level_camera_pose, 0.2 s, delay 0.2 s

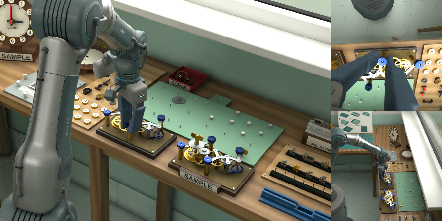R -61 887 1225, 0 100 1, -60 0 80, 20. Base. Camera 934, 3 56 83, 100 -5 0
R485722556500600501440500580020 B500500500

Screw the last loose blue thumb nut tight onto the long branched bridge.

R485722556500600500440500580035
